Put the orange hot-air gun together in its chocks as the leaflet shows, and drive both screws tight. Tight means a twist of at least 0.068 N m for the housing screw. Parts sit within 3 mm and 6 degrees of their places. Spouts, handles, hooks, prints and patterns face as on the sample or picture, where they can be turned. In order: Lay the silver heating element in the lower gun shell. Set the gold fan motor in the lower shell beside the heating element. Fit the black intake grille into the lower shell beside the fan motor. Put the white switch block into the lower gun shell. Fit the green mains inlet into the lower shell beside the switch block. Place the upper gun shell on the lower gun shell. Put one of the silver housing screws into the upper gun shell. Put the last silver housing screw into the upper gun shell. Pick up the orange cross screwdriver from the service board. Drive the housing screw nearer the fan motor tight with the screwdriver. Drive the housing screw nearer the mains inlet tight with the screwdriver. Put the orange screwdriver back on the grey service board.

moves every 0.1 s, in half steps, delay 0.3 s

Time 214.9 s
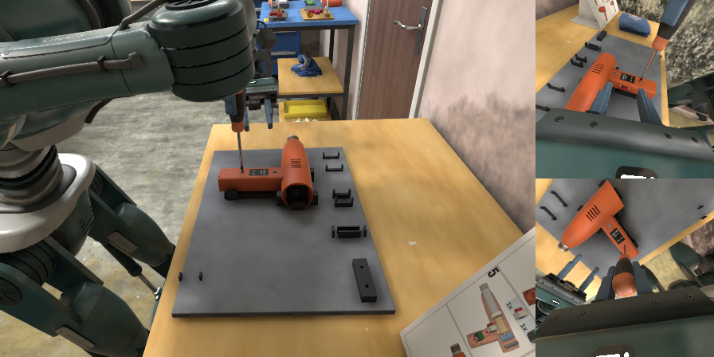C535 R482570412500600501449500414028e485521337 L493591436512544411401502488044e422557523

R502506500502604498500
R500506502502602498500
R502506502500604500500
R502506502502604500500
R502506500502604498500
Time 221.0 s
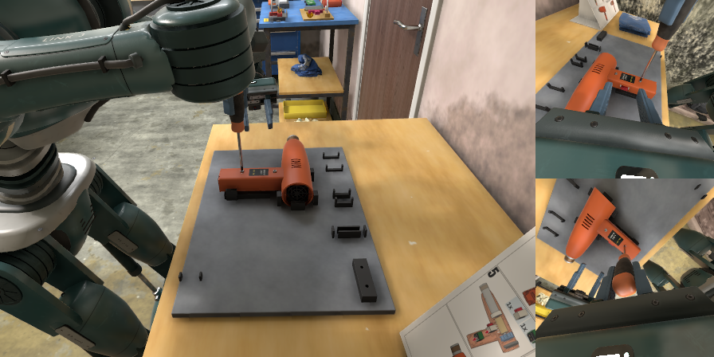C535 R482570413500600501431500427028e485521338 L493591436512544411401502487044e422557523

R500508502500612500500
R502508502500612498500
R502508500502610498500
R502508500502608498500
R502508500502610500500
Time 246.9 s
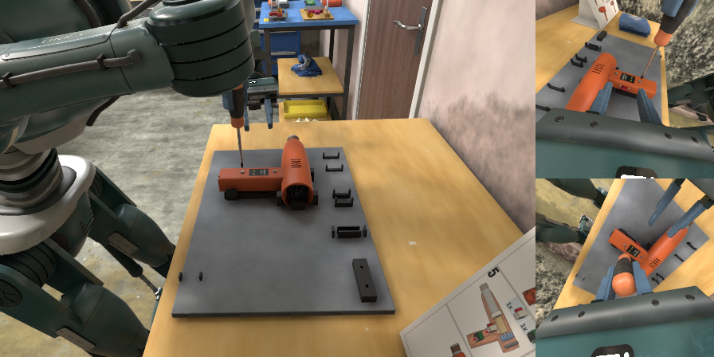C535 R482567412500600500558500581028e484520338 L493591436512544411401502488044e422557523

R500498500500394500500
R498498500500392500500
R498498502500392500500
R500498500500394500500
R502498500500394502500
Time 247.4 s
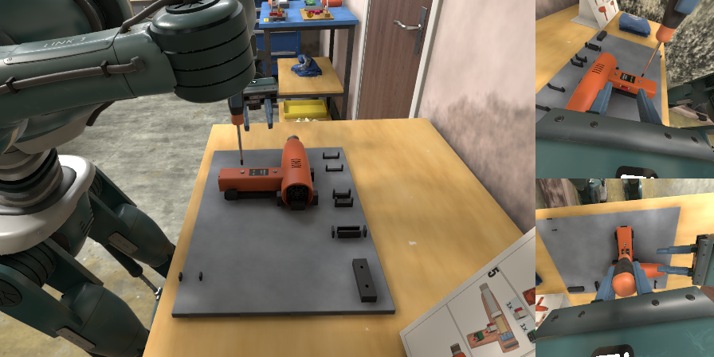C535 R482566412500600500476500597028e485522338 L493591436512544411401502487044e422557523

R500498500500392500500
R500498500500394500500e498484498
R500498500500396500500
R500498500500394500500
R500500500500394500500
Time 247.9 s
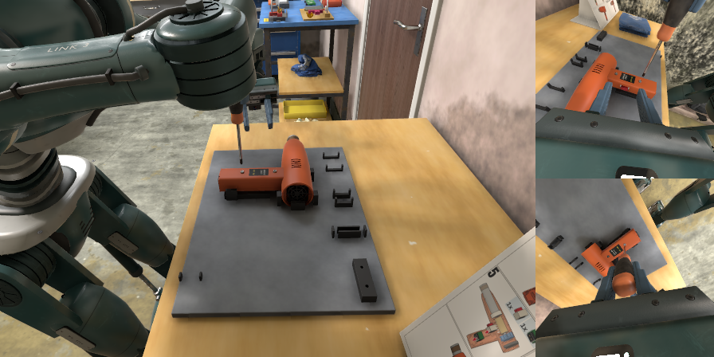C535 R482565413500600501405500530028e485524339 L493591436512544411401502487044e422557523

R500500500500394500500
R500500500500392500500
R500500500500392500500
R500498500500394500500e498480498
R500498500500394502500
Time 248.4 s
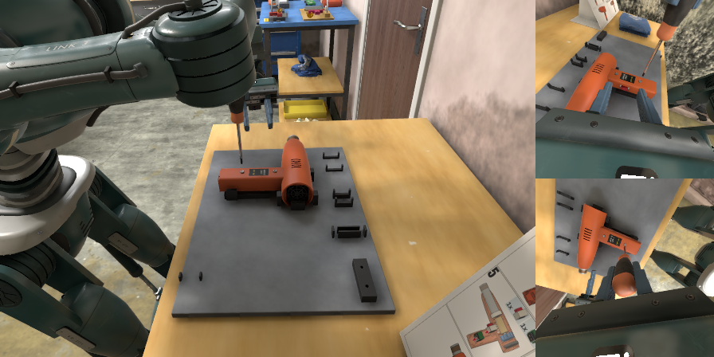C535 R482565413500600500430500428028e485524339 L493591436512544411401502488044e422558523

R500498500500392502500
R500502500500394500500
R500500500500394500500
R498500500500394500500
R500502500500398500500
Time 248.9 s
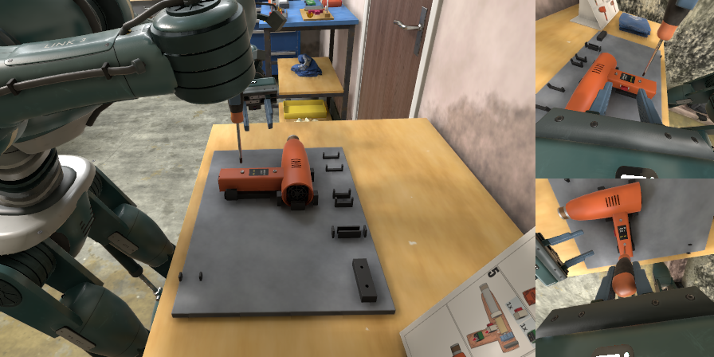C535 R482565413499600500515501401028e485522338 L493591436512544411401502487044e422558523

R500504500500414500500
R500506500500432500500
R500506500500454500500
R500506500500474500500
R500504500500488500500
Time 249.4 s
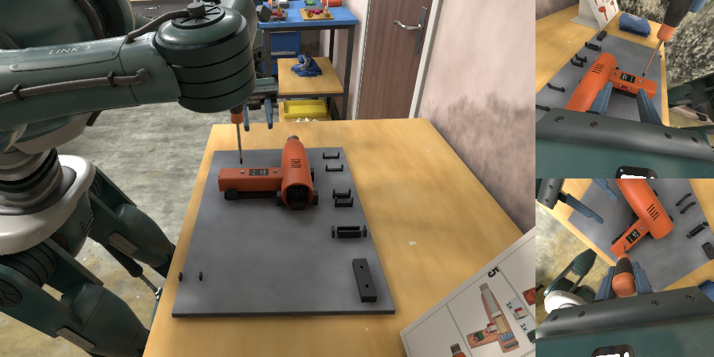C535 R482565413499600500589501454028e485525339 L493591436512544411401502487044e422558523

hold
hold
hold
hold
R500502500
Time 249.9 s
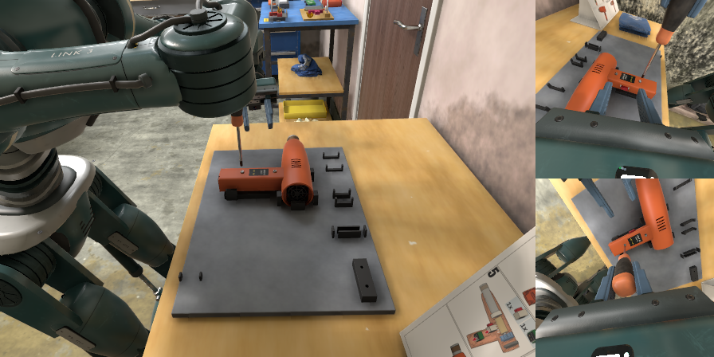C535 R482567413499600500597501477028e485526339 L493591436512544411401502488044e422558523

R500506498
R500512498
R500516500
R500516500
R500512500
R500508500
R500510500500508500500
